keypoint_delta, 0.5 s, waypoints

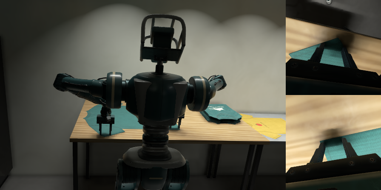R 275 673 1570, 0 100 1, -99 0 -10, 50. L -196 679 1409, 0 100 0, -100 0 -10, 51. Base. Camera 695, 2 28 96, 100 -7 0

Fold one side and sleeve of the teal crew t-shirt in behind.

R500504500500500500500500500 L500506499500500502500500502 B500500500
